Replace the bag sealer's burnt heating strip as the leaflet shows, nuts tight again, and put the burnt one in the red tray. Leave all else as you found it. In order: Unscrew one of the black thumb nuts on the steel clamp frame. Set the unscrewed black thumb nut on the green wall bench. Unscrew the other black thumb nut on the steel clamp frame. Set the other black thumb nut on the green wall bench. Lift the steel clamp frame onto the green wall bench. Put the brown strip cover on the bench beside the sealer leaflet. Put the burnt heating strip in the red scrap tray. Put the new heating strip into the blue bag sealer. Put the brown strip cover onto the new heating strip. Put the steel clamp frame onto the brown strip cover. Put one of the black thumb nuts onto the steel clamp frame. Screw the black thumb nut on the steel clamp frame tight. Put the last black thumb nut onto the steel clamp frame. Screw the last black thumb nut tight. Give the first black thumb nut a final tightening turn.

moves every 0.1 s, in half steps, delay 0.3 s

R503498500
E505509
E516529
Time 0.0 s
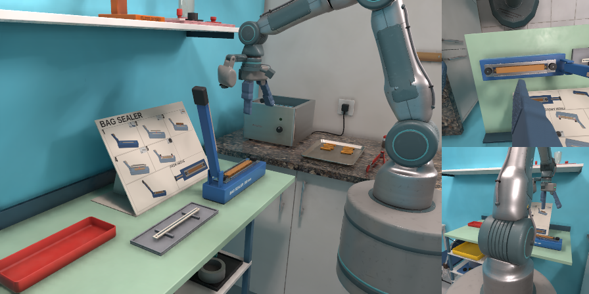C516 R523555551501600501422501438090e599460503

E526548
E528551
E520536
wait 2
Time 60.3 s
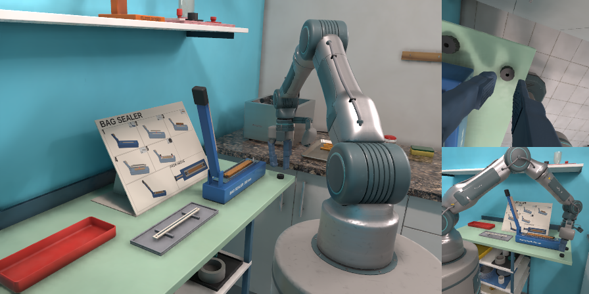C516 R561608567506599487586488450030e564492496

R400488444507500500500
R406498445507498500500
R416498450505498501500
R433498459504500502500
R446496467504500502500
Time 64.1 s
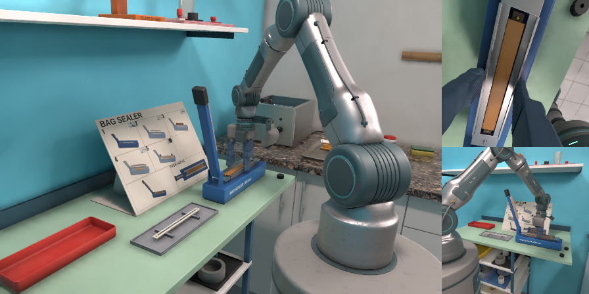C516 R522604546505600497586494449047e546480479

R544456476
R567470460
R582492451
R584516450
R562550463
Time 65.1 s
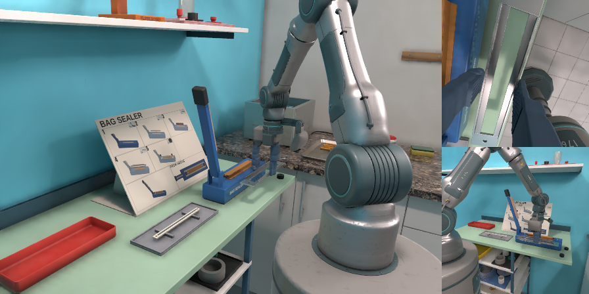C516 R543603534504600497586495449047e557471471

R501526497
R501522497
R501516497
R502512499
hold
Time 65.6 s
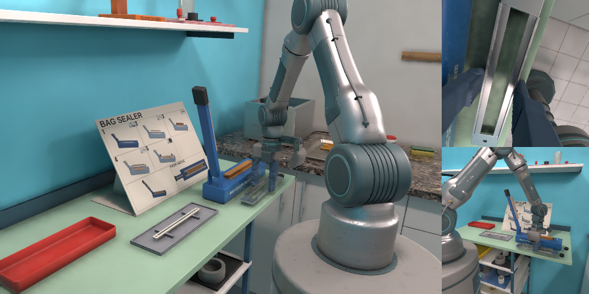C516 R543618534505600497586494449047e555477479

hold
hold
R501498497500500500510
R502498496500500500506
hold
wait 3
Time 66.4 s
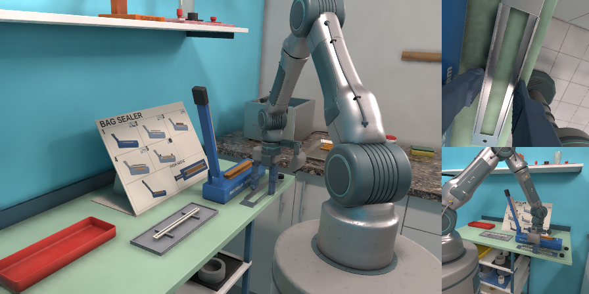C516 R544620534505600497586494449047e554479481

hold
R502484499
R502468499
R501456497
R501448497
R500434500
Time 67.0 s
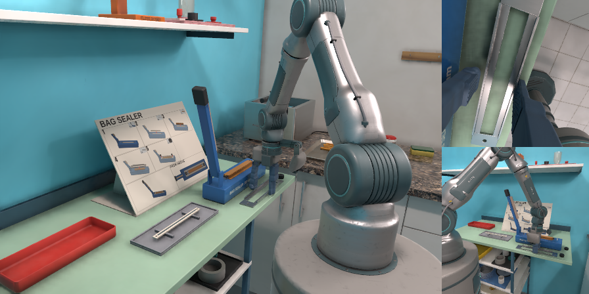C516 R544619534505600497586494450053e555478481

R497424502500500500473
R475426513498500497500
R451438527495500491500
R432464538492500486500
R427486541490500487500
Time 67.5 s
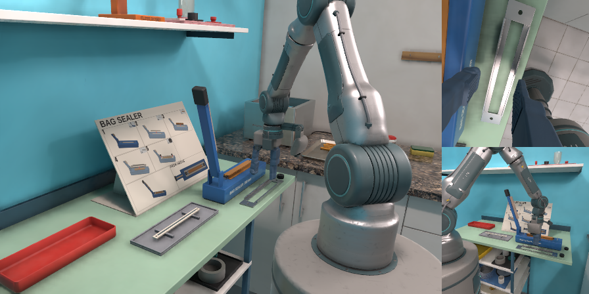C516 R544606534505600497586495449053e557471472

R434498535491500489500
R446498527494500490500
R460498522496498493500
R468498517497498495500
R485500509
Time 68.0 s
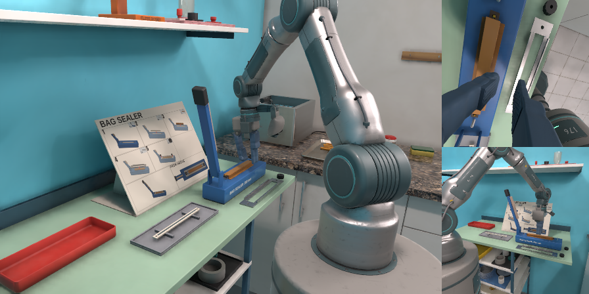C516 R527596543515598491585483450026e547477477

hold
hold
R502496496
hold
hold
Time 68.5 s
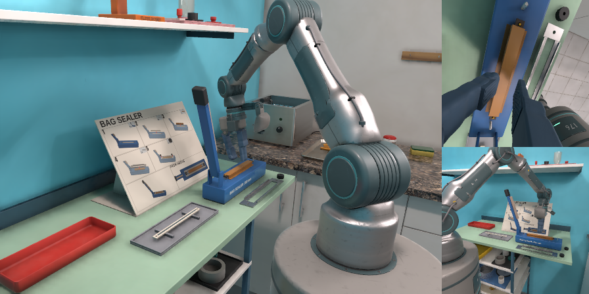C516 R520596547520597488584477451026e541483481

R502512499
R503528501
R503534501500502500500
R502528499
R502522496
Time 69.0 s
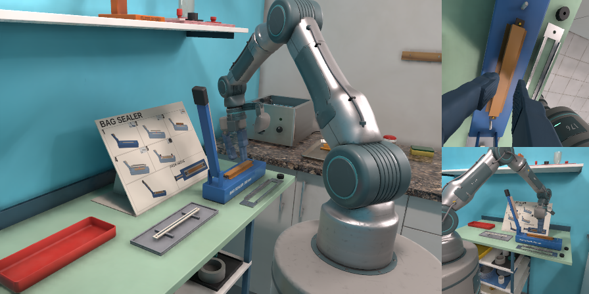C516 R520596547519597489584478451026e541483481

R502518496
R500510500
R498502501500500500489
R498498501
R502500499
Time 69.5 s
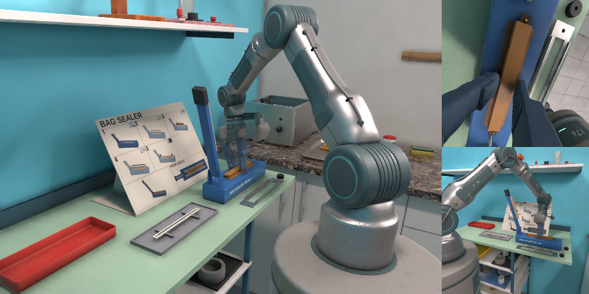C516 R520604547519597488584477450026e540486484

hold
hold
hold
hold
R502490496
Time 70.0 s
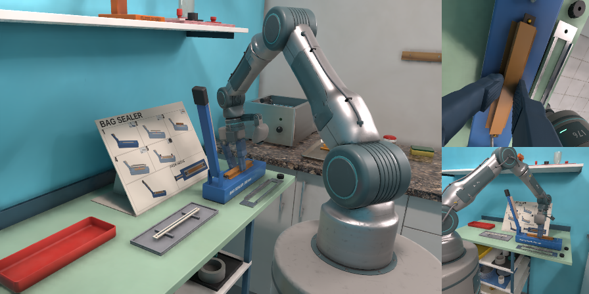C516 R520605548519597488584477450020e539487485

R502480496
R501472497
R502468499
R498458501
R491452505
R470458516
R448470529
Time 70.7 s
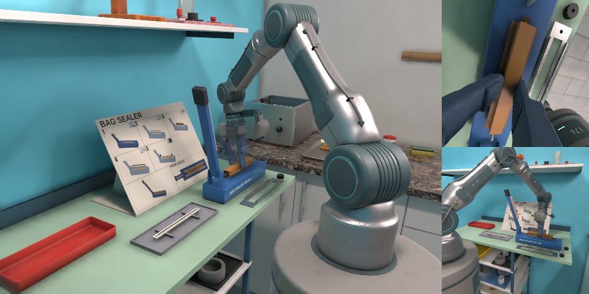C516 R520601548519597488584477450020e540485483

R432498538
R430528539
R454558525
R483576510
R500574500
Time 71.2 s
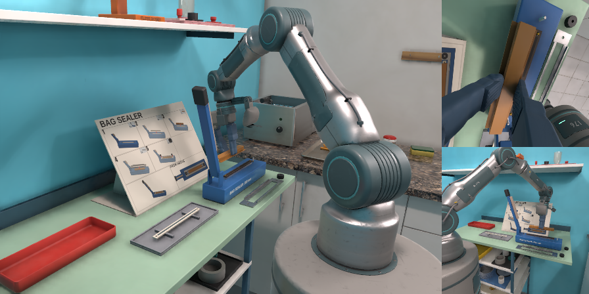C516 R509593554520597488584477450020e536489485

R503562498
R501548497
R501536497
R502526496
R503518498
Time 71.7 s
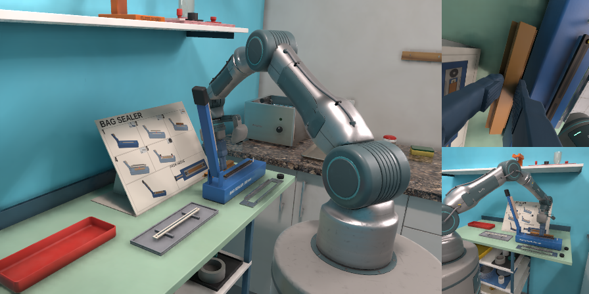C516 R503610558520597488584477450020e530501492

R503514498
R502512499
hold
R502500499
hold
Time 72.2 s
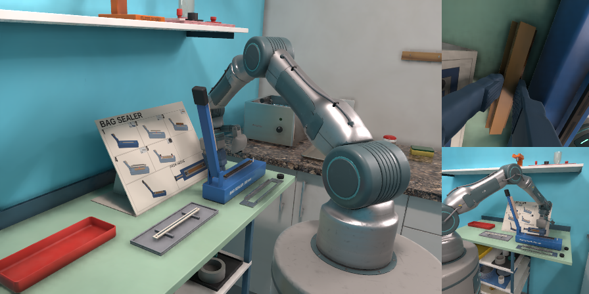C516 R503618558519597488584477450020e529505494

hold
R503498498501500502510
R504498495501500502507
hold
R503496498
hold
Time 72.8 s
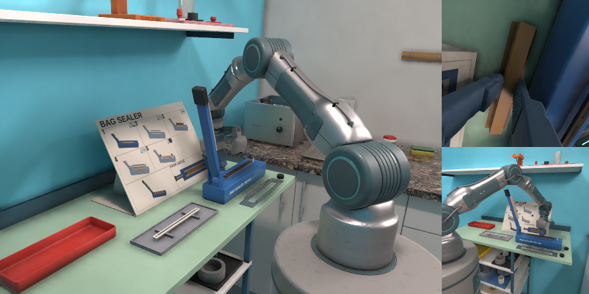C516 R503619558519597488584478450021e529506494

hold
R501496497
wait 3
R503482498
R503468498
R502454499
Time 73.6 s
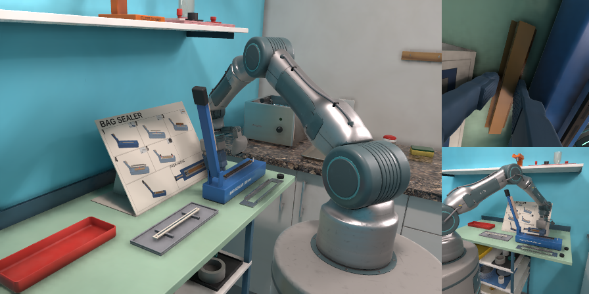C516 R503619558519598488584478450027e529505494

R501446497
R501432497
R507424496499500498491
R531432481497500495500
R555450467496500493500
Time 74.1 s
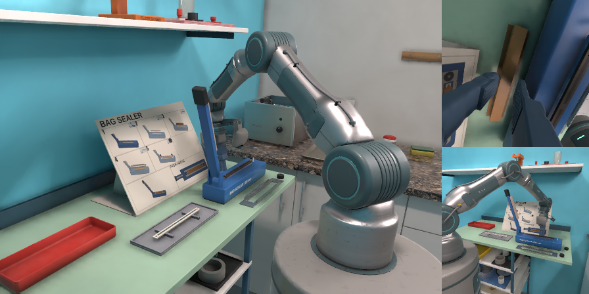C516 R503611558519598489584478450027e530501492

R562470463496500493500
R557486466496500493500
R546496472496500493500
R538498477496500493500
R521496485
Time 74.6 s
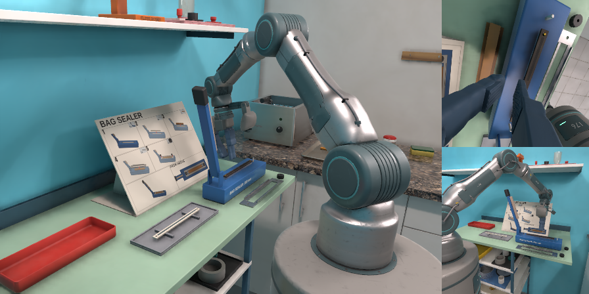C516 R512596552522597487583474451018e536490486

R509498492
hold
hold
R502508499
R503518498500498500500
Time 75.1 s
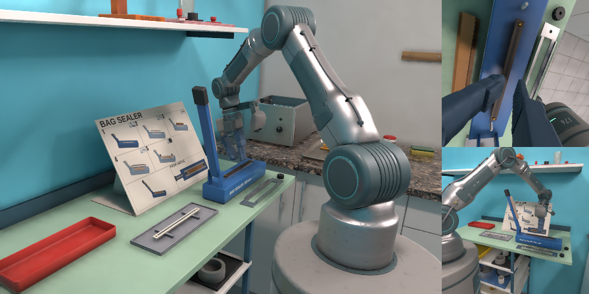C516 R520596548526595484582469451018e538487484

R503526498
R503524498
R501522497
R501518497
R502516496
